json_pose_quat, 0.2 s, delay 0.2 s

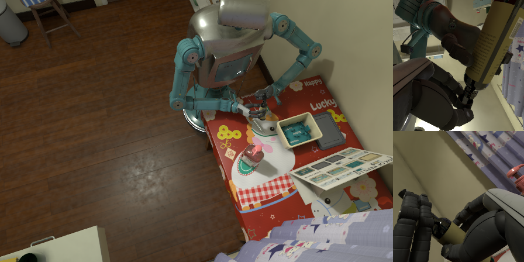R 408 71 853, 28 95 13, 86 -30 42, 30, tips 15 23 124, 21 68 126, 3 68 124. L 374 79 919, 50 -35 79, 36 92 18, 16, tips 16 -31 124, 21 -64 126, 4 -60 125. Base. Camera 834 -537 2061, -34 17 -93, 39 92 3
{"right": {"position": [0.408, 0.071, 0.853], "rotation": [0.311, -0.430, -0.501, -0.684], "gripper": 0.030, "thumb": [0.015, 0.023, 0.124], "index": [0.021, 0.068, 0.126], "middle": [0.003, 0.068, 0.124]}, "left": {"position": [0.374, 0.079, 0.919], "rotation": [0.935, 0.141, 0.290, -0.147], "gripper": 0.016, "thumb": [0.016, -0.031, 0.124], "index": [0.021, -0.064, 0.126], "middle": [0.004, -0.060, 0.125]}, "base": [0.000, 0.000, 0.000]}

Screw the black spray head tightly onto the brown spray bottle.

{"right": {"position": [0.408, 0.071, 0.854], "gripper": 0.015, "thumb": [0.019, 0.044, 0.118], "index": [0.020, 0.054, 0.122], "middle": [0.004, 0.062, 0.122]}, "left": {"position": [0.374, 0.079, 0.918], "gripper": 0.001, "thumb": [0.018, -0.048, 0.119], "index": [0.020, -0.054, 0.123], "middle": [0.004, -0.055, 0.124]}}
